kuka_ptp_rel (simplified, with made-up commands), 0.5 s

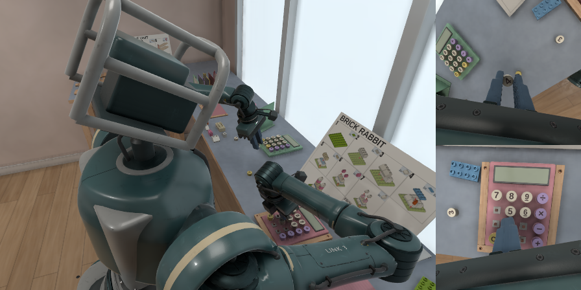R joints 80 20 -95 116 -124 89 96, 407 -14 53, 38 1 -93, 3 -100 0, 0. L joints 94 55 -89 112 -102 82 -12, 491 223 159, 33 -2 -94, -89 -34 -30, 18. Torso joints 308. Base. Camera -74 -426 715, 44 71 -55, 84 -54 -3

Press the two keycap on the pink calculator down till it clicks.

R: PTP_REL {A1 9.50, A2 13.77, A3 2.03, A4 6.30, A5 12.00, A6 -3.08, A7 -33.62}
R: GRIP(31.0)
L: PTP_REL {A1 -5.02, A2 -12.35, A3 -0.33, A4 -0.81, A5 2.12, A6 -5.48, A7 12.10}
L: GRIP(13.0)
SET_torso({t1 2.5})
